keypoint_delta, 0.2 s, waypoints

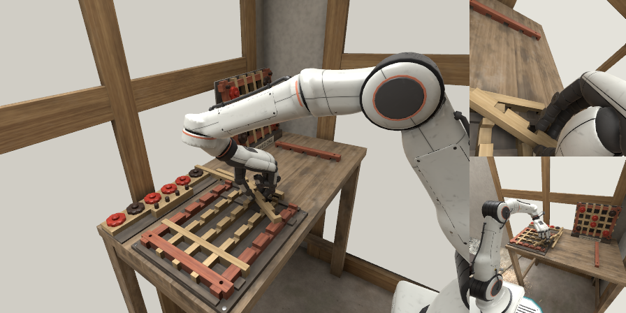R 45 466 691, 9 99 4, 92 -10 37, 18, tips 21 46 176, 34 85 177, 9 85 177, -14 57 88, -30 56 79. Base. Camera 524, -2 44 90, 100 6 0

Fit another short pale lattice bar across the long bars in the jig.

R500501500515499506488502495t504531489i498486495m499485494r500501496l500501497 B500500500
